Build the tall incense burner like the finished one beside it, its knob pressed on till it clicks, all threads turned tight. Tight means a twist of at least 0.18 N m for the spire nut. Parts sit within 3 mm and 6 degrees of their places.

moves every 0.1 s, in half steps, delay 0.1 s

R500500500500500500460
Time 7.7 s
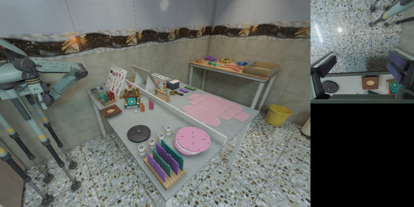C531 R322600425500600500445500583120e344572506

R509506529499490498460
R522514576495476495460
R532520609491468494460
R533520616489466493460
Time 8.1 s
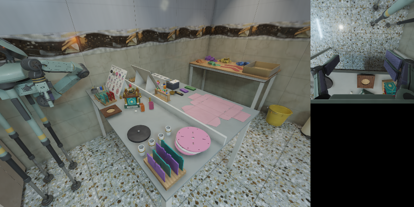C531 R325602435503600497435504576105e342574515

R533520614492466492460e441550627
R533520616491464494460e396524635
R533520616491464496460e375520629
R531520613489466495463e365526610
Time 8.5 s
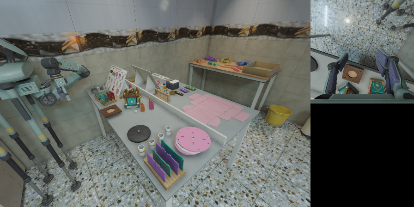C531 R333606460509599491418513556069e328584544

R533520614489466495500e355526593
R531520615491466496500e349520573
R519520614492470498500e359524553
R504520614496474501500e361518537
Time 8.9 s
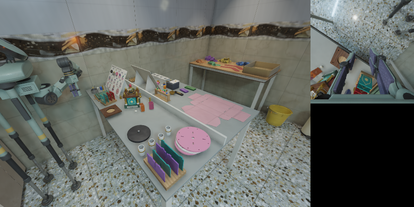C531 R339610482515598486409519536037e297589565

R490518615500480502500e369514521
R477518616503482505500e370504507
R471518616504484507500e374494493
R472518612506486508500e385486483
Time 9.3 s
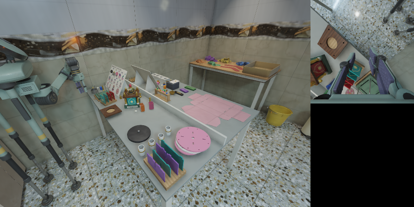C531 R336615510515598487403517518036e268593571

R472518612507486506500e403490477
R471518614507484506500e410484471
R470518618506484508500e428492476
R471518614506486508500e442488475
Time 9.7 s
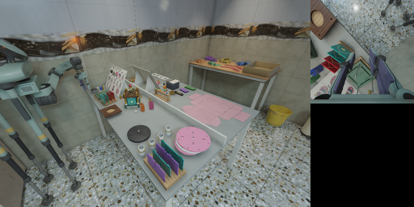C531 R330619536511599491401512508036e245592567

R473520615507486506500e451482473
R471518614507484506500e466490481
R471518616507484506500
R473518615507484506500
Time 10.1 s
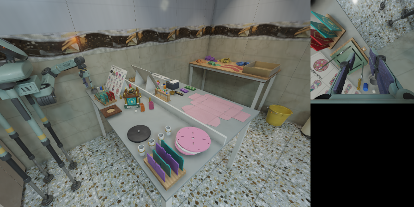C531 R325623558508600495400508498037e234590562

R472520619509484506500
R473518615509486506500
R473518615509484506500
R475518615509484504500
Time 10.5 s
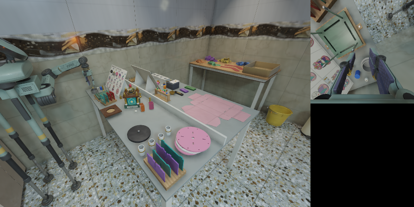C531 R317628586503600500401503486036e232593562

R475518617509484504500
R475518617507486504500
R475520615507486504500
R475520615509484504500
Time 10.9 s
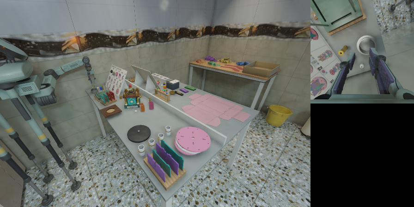C531 R311632611500600505403501474036e235595564

R476524612509486504500
R478530604509486504500
R487548577508490502500
R494568548506494501500
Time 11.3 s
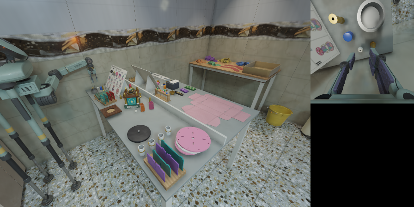C531 R305638634496600509407500464036e242597568

R500570525
R506554510
R506534501
hold
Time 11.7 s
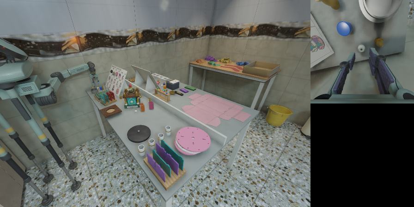C531 R305652639495599511407500463037e244603570

R500502498
hold
hold
R502516499
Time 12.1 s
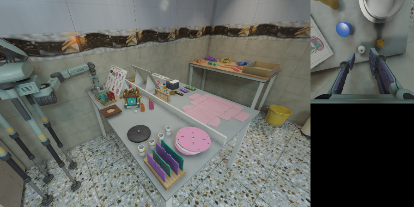C531 R305652639495599511407500463036e243604570

R505542497
R503550497
R502534499500500500477
R500516500
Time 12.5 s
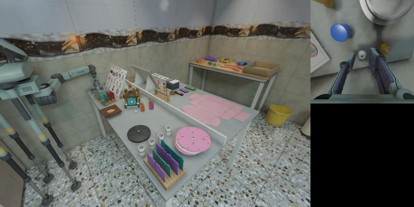C531 R305660638495599511407500463036e242607570

R500508500
R500504500
hold
hold
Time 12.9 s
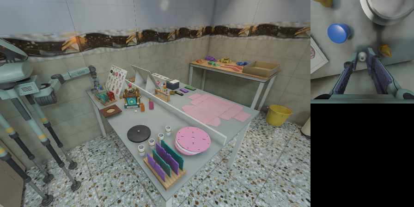C531 R305662638496599511407500463022e242609570

R500452500
R500404498
R502386490500502500500
R507400479500506500500
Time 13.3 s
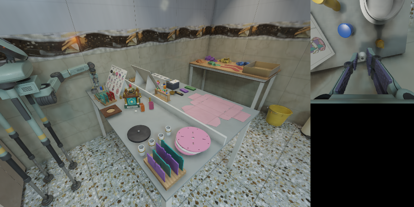C531 R305648638496599511407500463022e243603569

R518424455500512500500
R526442428500518500500
R532460407500524500500
R537468396498526501500
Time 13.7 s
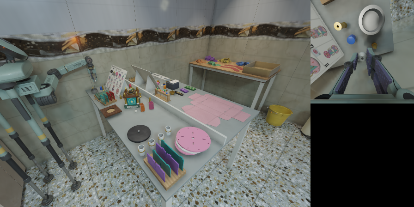C531 R310633626497599513404501473022e242594567

R538472390498528501500
R538474392496528499500
R539476394496528499500
R540476392498528500500
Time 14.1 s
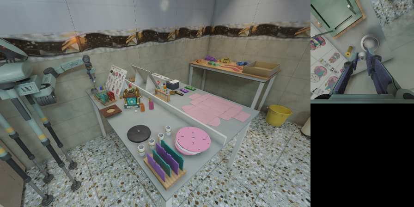C531 R316627606499599513400500491022e237590564

R535482402498526500500
R529490417498522500500
R521502439498516500500
R513510466498510500500
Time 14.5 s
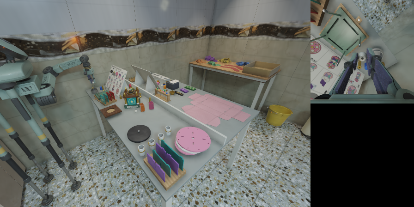C531 R324623583502599513401500511022e237588563

R505510487
hold
hold
hold
R500520500
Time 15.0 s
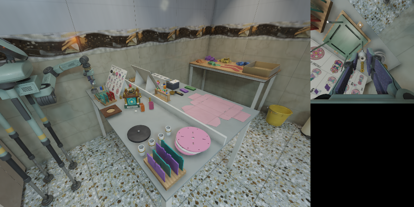C531 R325624581502599512401501514022e238589563

R500542500
R500558502
R500564502
R500572500
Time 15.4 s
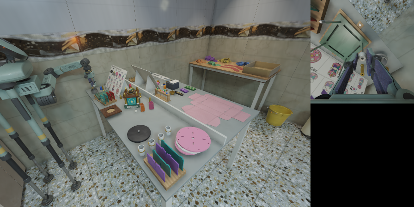C531 R325632581502599512401500514022e237592564

R500574500
R500566500
R500558500
R500540500
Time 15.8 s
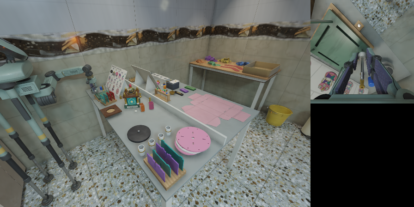C531 R325647581502599512401500514022e235600566

R500522500
R500510500
hold
hold
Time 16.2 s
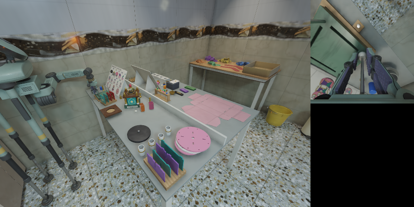C531 R325653581502599512401500514022e234603566

R500498500500500500515
hold
hold
hold
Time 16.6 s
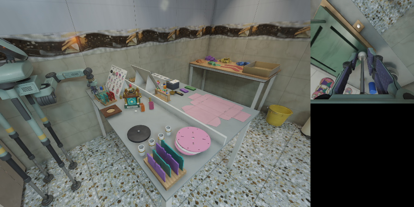C531 R325653581502599512401500514030e234603566

R500492500
R500452500
R500406500
R500386500
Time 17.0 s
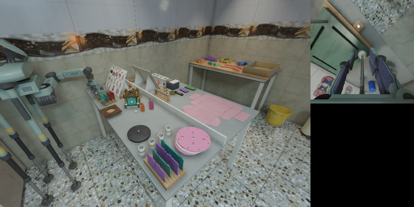C531 R325649581502599512401501514037e235600566

R501390504500502500500
R501414519500508502500
R505446538497516503497
R510488566493526504500
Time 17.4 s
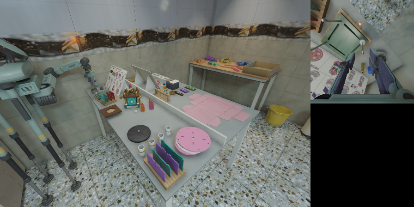C531 R325626582502599512401500517037e238590564

R513526588493534504500e532502512
R511546604493538504500e535510515
R512548606493540502500e546524522
R512554598493538502500
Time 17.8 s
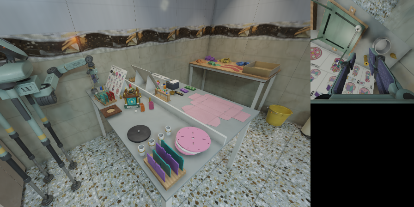C531 R328627597501600506406499535034e245591567

R510556583495534503500
R506546559498524501500
R502534532500512500500
R501518513
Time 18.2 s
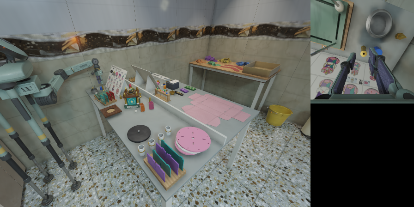C531 R330639617500600499420501560034e255598571

R501508504
hold
hold
R500530500
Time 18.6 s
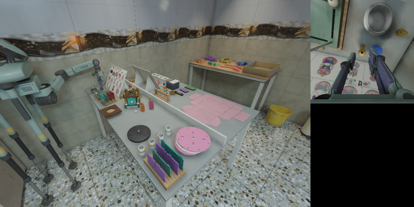C531 R330641619500600500421500561034e256599571

R500560500
R500566500
R500554500
R500536500
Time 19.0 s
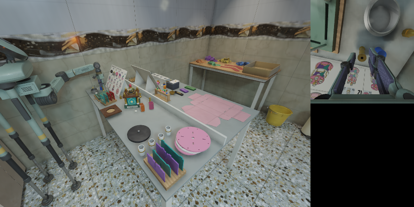C531 R331651619500600500421500561034e254604572

R500522500500500500476
R500510498
R500504498
R500502500
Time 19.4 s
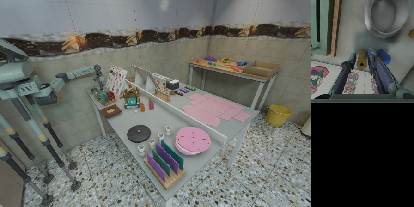C531 R331657619500600500421500561027e253607572

hold
hold
R500452500
R499402498
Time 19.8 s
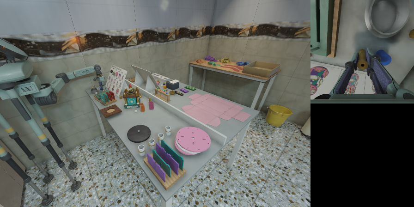C531 R331657619500600500421500561018e253607572

R498386485
R496398468
R492418440
R489434415
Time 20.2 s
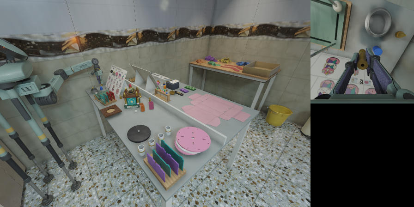C531 R330636615501600500421500561018e254596570

R486446402
R487452398
R486460400
R487470412
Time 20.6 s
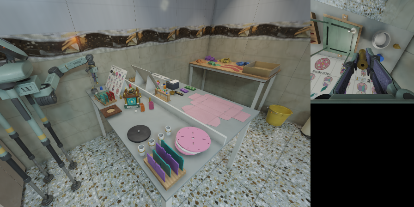C531 R327623595501600501421500561018e246589566

R492488442498500501500
R496500468
R500504485
hold
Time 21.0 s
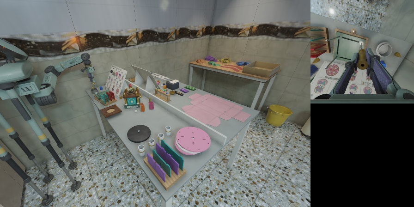C531 R325619582500600501421499561018e241586564

R500500498
hold
R500502500
R500516500
R500534500
